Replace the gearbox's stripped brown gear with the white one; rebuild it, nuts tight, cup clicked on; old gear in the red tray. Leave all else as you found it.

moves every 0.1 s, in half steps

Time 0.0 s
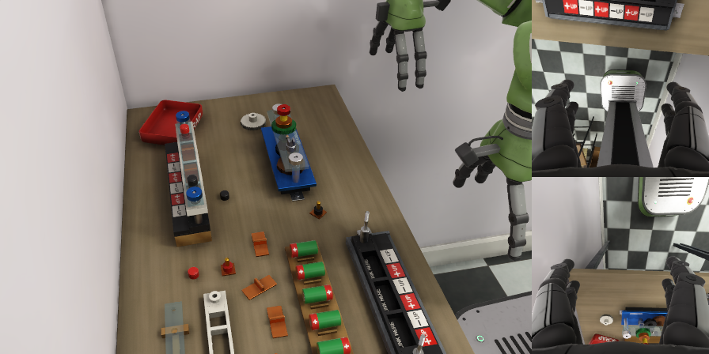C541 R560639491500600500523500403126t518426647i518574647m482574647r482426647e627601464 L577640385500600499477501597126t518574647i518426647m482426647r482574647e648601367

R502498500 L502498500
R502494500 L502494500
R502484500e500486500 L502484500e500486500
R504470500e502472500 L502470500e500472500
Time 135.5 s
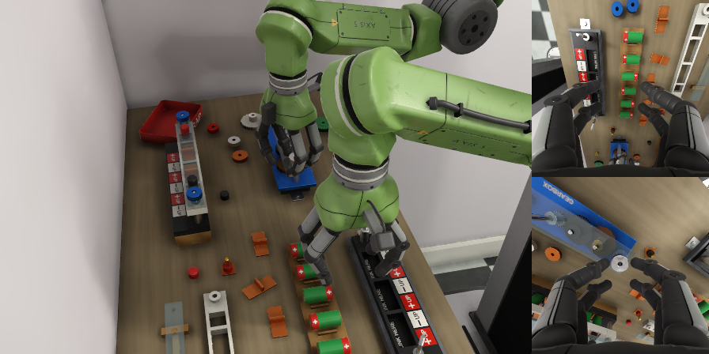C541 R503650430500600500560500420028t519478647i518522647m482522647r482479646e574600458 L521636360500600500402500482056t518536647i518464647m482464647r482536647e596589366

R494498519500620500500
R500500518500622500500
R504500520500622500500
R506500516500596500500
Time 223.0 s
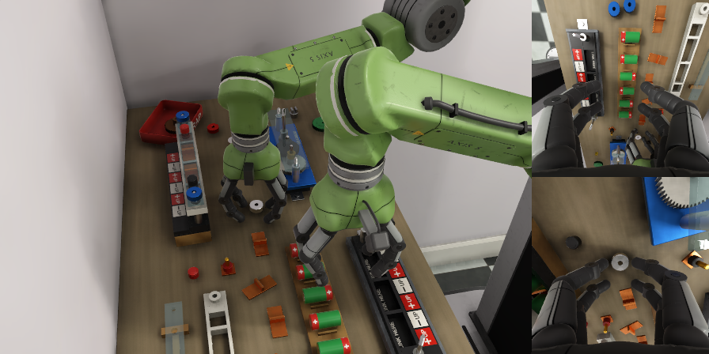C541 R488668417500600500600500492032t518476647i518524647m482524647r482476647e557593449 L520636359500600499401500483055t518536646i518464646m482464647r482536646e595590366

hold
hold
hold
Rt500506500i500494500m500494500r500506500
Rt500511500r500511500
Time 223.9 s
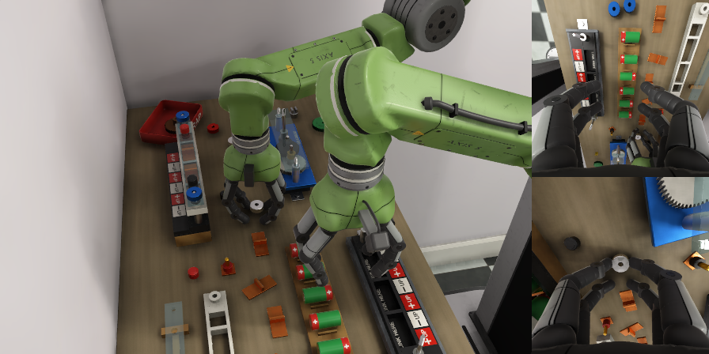C541 R488669417500600500600500492020t518483647i518519648m482516647r482484647e557593449 L520636359500600499401500483055t518536646i518464646m482464647r482536646e595590366

Rt500510496i500487494m500489495r500512495
Rt500512495i500484493m500487494r500514494
R500492500m500491496r500509496
R502482500t500512495i500484494r500506498
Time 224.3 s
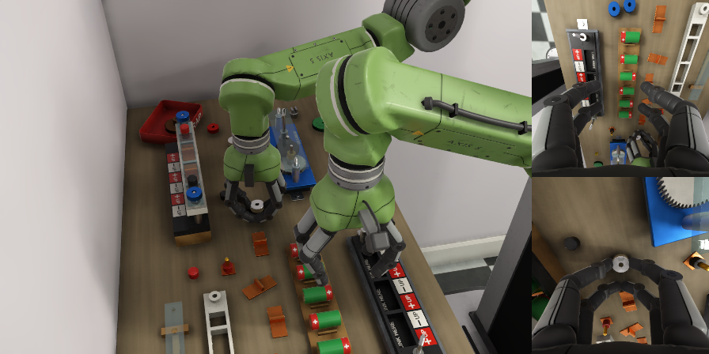C541 R488668417500600500600500492018t518484646i518518646m482507643r482494643e557593449 L520636359500600499401500483055t518536646i518464646m482464647r482536646e595590366

R502468500
R502456502t500512496
R504448502500488500500
R510452503500468500500
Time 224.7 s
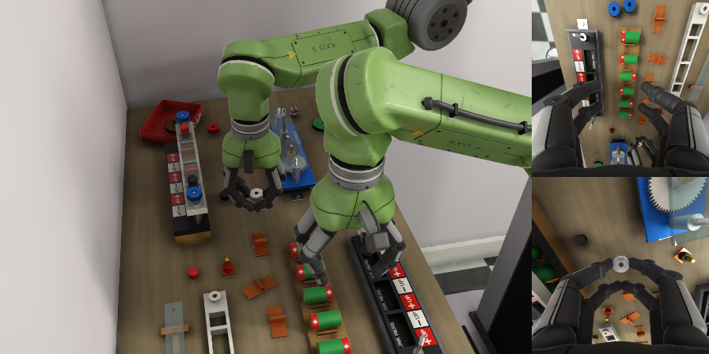C541 R488660417499600500600501494018t518484647i518518646m482507643r482495643e559593450 L520636359500600499401500483055t518536646i518464646m482464647r482536646e595590366

R521456506500440498500
R529454513500412500500
R540452522500394500500
R549454529502388500500
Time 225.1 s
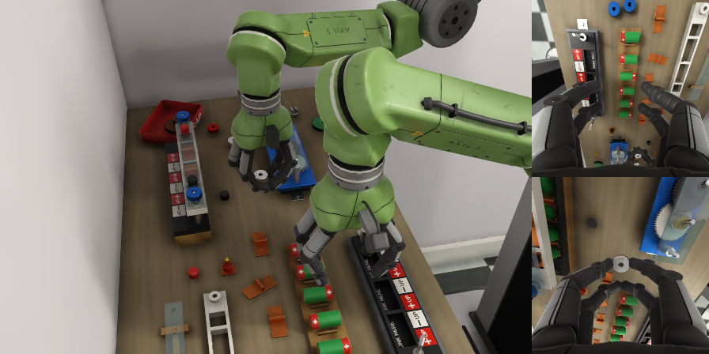C541 R494651420499600500588501548018t518484647i518518646m482507643r482495643e564593453 L520636359500600500401500483055t518536646i518464646m482464647r482536646e595590366

R552458535502386500500 L502498502
R552464539500386498500
R550472541500386498500
R546478542502386500500
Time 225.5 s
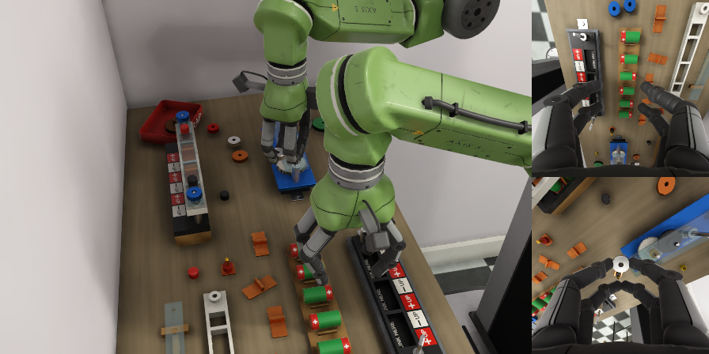C541 R504643427500600499527501596018t518484647i518518646m482507643r482495643e574592458 L520635360500600499401500483055t518536646i518464646m482464647r482536646e595590366

R536486541502386500500
R528496535502386498500
R519504528500398498500
R512510521500420500500
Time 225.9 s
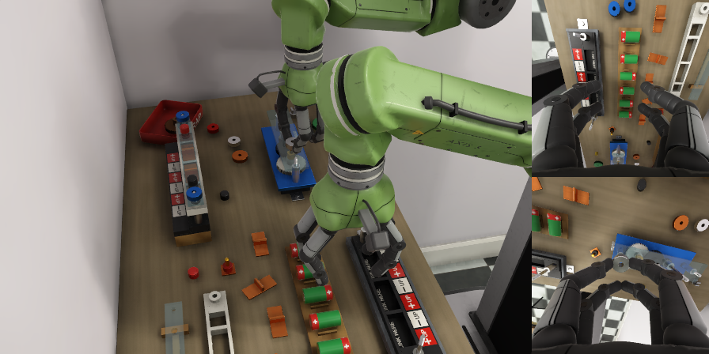C541 R510642435500600500452500588018t518484647i518518646m482507643r482495643e581589461 L520635360500600499401500483055t518536646i518464646m482464647r482536646e595590366

R505516512500450500500
R503520506500478500500
R502518502
R502510500
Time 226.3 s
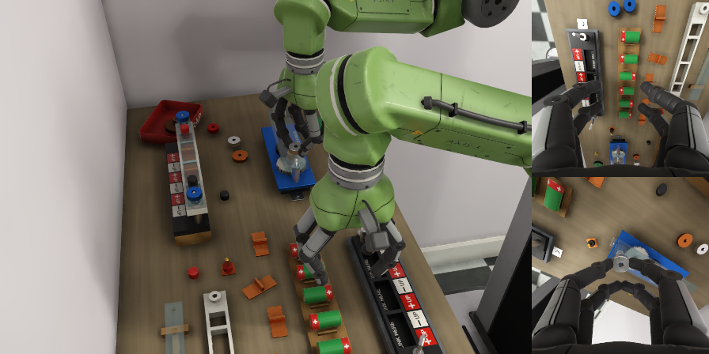C541 R510646436500600500433500574018t518484647i518518646m482507643r482495643e583590462 L520636360500600499401500483055t518536646i518464646m482464647r482536646e595590366

hold
hold
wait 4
R502502500
R502506498
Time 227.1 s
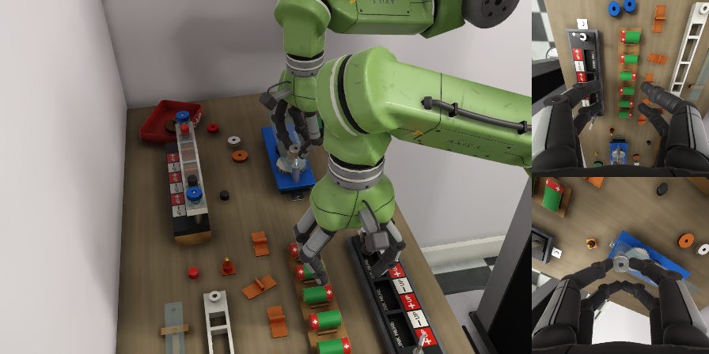C541 R510646436500600500433500575018t518484647i518518646m482507643r482495643e583590462 L520636360500600499401500483055t518536646i518464646m482464647r482536646e595590366

R502512498
R500512498
R500508500
hold
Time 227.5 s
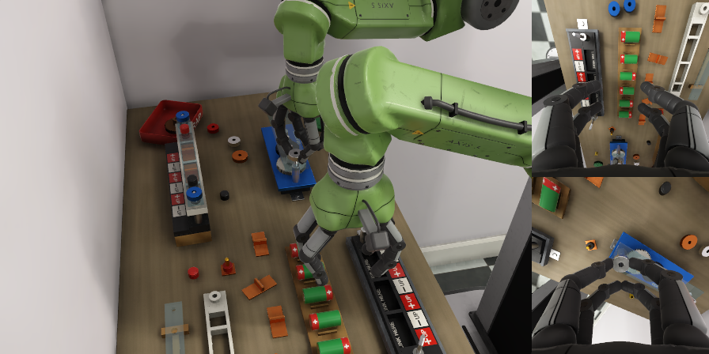C541 R510649436500600500433500575018t518484647i518518646m482507643r482495643e582591462 L520635360500600499401500483055t518536646i518464646m482464647r482536646e595590366

hold
hold
R502504502
R502510500
